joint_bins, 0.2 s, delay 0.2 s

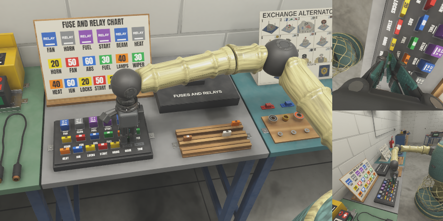R joints 96 22 87 96 96 88 10, 729 70 878, 0 0 -100, 90 -43 0, 8. Torso joints 522. Base. Camera 109 450 1747, 53 -46 -71, -60 -79 6

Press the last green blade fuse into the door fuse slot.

127 128 127 129 127 127 128 0 128 128 128 128
